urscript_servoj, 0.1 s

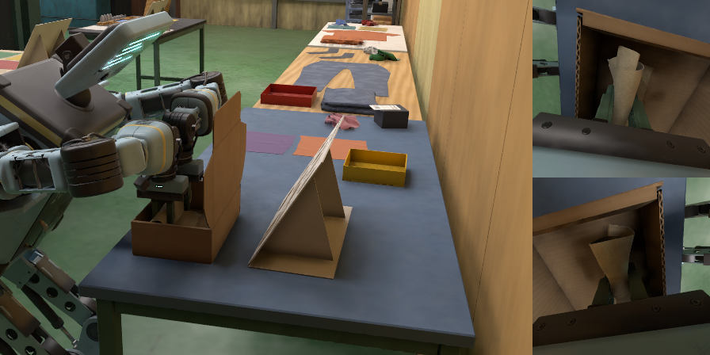R joints 142 33 -99 126 102 -82 2, 392 -104 45, 1 0 -100, -100 2 -1, 20. L joints 138 19 -95 116 101 -84 4, 397 27 44, 2 0 -100, 100 -3 2, 20. Torso joints 307. Base. Camera 813 -1401 662, -13 93 -34, 99 15 3
servoj([2.4767, 0.5807, -1.7339, 2.1917, 1.7876, -1.4283, 0.0273]) # right
rq_move(210) # right
servoj([2.4036, 0.3381, -1.6578, 2.0327, 1.7626, -1.4684, 0.0712]) # left
rq_move(209) # left
set_torso([0.307])
set_base([0.000, 0.000, 0.0000])

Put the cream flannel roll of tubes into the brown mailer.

servoj([2.4730, 0.5808, -1.7354, 2.1990, 1.7822, -1.4257, 0.0347]) # right
rq_move(232) # right
servoj([2.3963, 0.3411, -1.6601, 2.0365, 1.7628, -1.4662, 0.0714]) # left
rq_move(231) # left
